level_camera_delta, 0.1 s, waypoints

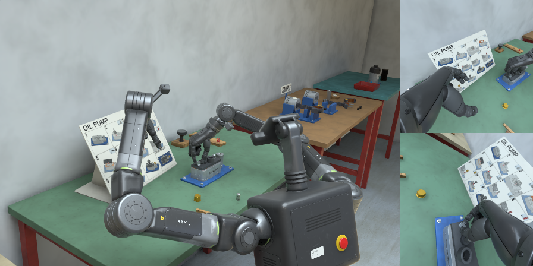R 27 630 1464, 1 100 0, -96 1 -28, 2, tips 15 35 125, 16 60 127, 6 44 74, -10 40 66, -21 39 59. L -136 454 1200, 38 86 33, 66 -1 -75, 70, tips 15 -4 125, 24 -89 126, 6 -89 126, -10 -40 66, -22 -39 60. Base. Camera 714, 2 33 94, 100 -5 0

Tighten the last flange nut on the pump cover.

R500501500500526500498t501512496i502485495m500500498r500500497l500500498 L500500500500500500501t500501500i500500500m500500500r500500500l501499500 B500500500
